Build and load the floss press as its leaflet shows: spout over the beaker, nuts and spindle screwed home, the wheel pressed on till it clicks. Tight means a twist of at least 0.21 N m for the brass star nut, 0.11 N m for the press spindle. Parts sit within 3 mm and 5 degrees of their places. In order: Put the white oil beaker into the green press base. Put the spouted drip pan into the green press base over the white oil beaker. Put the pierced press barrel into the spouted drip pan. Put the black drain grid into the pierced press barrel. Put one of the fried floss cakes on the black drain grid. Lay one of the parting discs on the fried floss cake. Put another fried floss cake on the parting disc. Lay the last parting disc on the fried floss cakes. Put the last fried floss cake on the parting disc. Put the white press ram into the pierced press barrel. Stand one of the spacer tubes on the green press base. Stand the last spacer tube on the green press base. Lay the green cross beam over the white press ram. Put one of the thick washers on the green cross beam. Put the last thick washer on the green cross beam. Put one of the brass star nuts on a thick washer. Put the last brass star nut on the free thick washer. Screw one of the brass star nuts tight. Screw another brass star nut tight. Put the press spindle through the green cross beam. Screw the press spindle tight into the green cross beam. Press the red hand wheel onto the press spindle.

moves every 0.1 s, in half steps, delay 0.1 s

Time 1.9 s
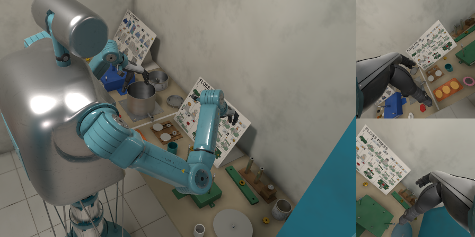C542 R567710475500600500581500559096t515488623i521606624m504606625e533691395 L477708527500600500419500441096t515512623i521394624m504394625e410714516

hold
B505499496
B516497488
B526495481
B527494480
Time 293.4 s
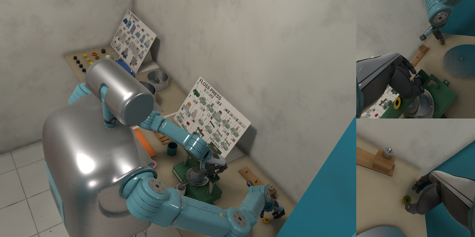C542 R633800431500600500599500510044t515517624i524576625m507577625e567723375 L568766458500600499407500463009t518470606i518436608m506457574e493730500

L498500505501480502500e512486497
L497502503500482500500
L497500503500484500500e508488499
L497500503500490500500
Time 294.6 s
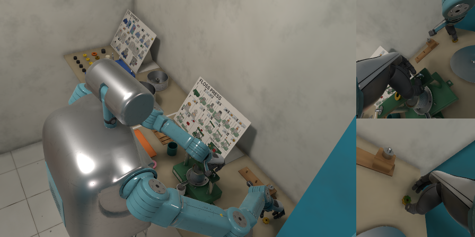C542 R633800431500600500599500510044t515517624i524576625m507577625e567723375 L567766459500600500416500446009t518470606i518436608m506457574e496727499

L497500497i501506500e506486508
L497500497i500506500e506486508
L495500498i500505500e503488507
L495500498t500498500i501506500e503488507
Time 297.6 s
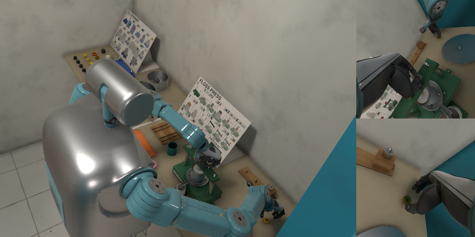C542 R633800431500600500599500510044t515517624i524576625m507577625e567723375 L562765466492600502402492480000t517463606i519449608m506456568e492718515

L497500508500536509500
L499500507500534509500e498482514
L499500507499534507500
L500500504499534507500
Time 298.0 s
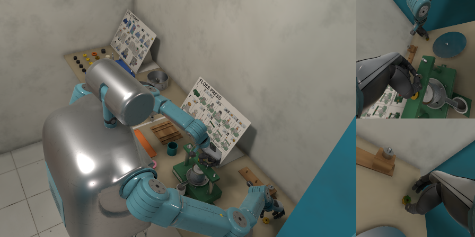C542 R633800431500600500599500510044t515517624i524576625m507577625e567723375 L562765468486599505401486506000t517463606i519449608m506456568e491715518

L499500503500536509500
L501500502500536509500
L502502499500534509500
L502502499499530507500
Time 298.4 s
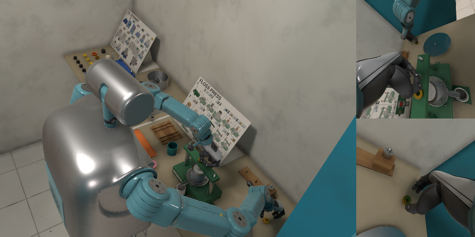C542 R633800431500600500599500510044t515517624i524576625m507577625e567723375 L561765469482598509407480531000t517463606i519449608m506456568e492713519

L499502498501528506500
L500502500501526506500
L502502499500520504500
L502502499499514503500
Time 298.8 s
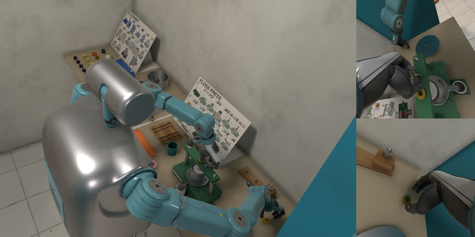C542 R633800431500600500599500510044t515517624i524576625m507577625e567723375 L561766469479597513417476550000t517463606i519449608m506456568e493712517

L499504498501508502500
hold
L500502500
L501502502
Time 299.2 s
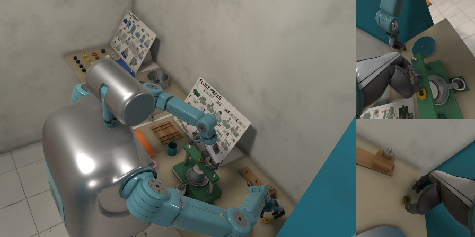C542 R633800431500600500599500510044t515517624i524576625m507577625e567723375 L561766469479597515421474556000t517463606i519449608m506456568e494712516

hold
hold
hold
Lt500499499i500501499
Lt499500500i500501500
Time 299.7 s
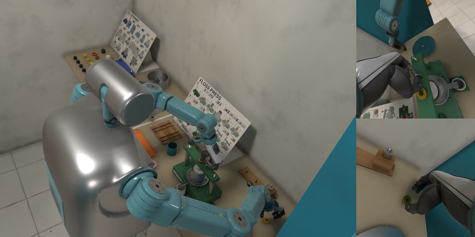C542 R633800431500600500599500510044t515517624i524576625m507577625e567723375 L561766469479597515421474556000t517463606i519449608m506456568e494712516

Lt500501500i500499500
Lt500502500i500498500
Lt501503500i500497500
Lt500503500i499497500
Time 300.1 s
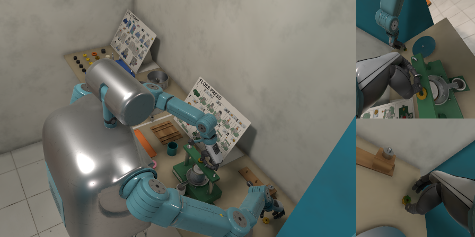C542 R633800431500600500599500510044t515517624i524576625m507577625e567723375 L561766469479597515421474556000t517465606i519447608m506456568e494712516

Lt500508500i499489500m500500502
Lt499511501i498486500m500501503
Lt498514501i498483499m500501504
Lt498509501i498488499
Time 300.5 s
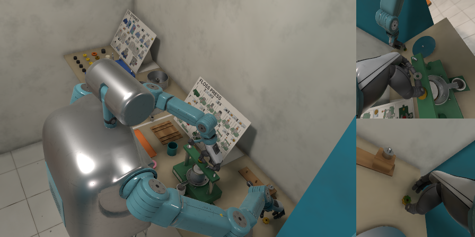C542 R633800431500600500599500510044t515517624i524576625m507577625e567723375 L561766469479597515421474556014t517475607i518435608m506457571e494712516

Lt500504500m500500503
hold
L499500498
Lt500500499
L499500498
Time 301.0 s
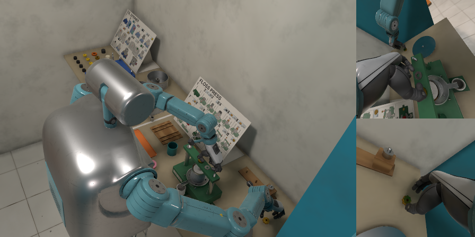C542 R633800431500600500599500510044t515517624i524576625m507577625e567723375 L561766469479597515421474556025t517481607i516426607m506457574e494712516

L497500499
L497498497
hold
L499498498
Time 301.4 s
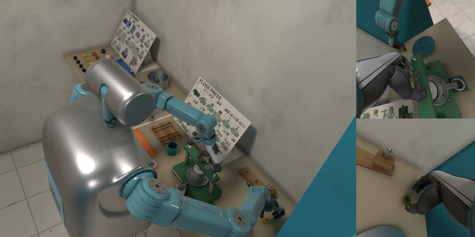C542 R633800431500600500599500510044t515517624i524576625m507577625e567723375 L561766468479597515421474556025t516481606i516426607m506457574e494712517

L499498498
L497498499
L497498499
hold
L499500498
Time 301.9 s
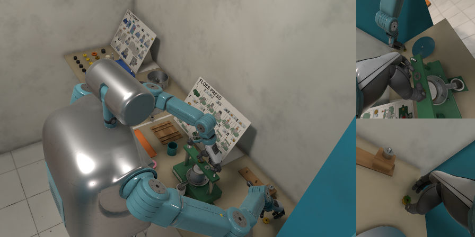C542 R633800431500600500599500510044t515517624i524576625m507577625e567723375 L560766468479597515421474556025t516481606i516426607m506457574e494712517

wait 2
L500498500
L500494500
L500488500496500495500
L498482501492502488500
